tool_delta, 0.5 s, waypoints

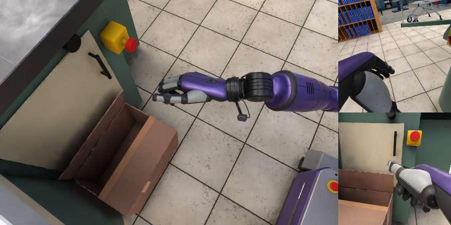R -39 826 322, -60 74 -29, -73 -36 58, 0, tips 112 168 140, 39 109 163, 9 113 172, -21 104 163, -52 95 141. L -56 687 -318, -36 91 20, 47 0 88, 168, tips 26 18 216, 37 -182 218, 7 -183 219, -22 -184 213, -49 -181 180. Camera 1193, -6 93 36, 100 6 0

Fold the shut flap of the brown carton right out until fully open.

R594517671501478457500t500500500i500500499m500500500r500500500l500500500 L500500500500500500500t500500500
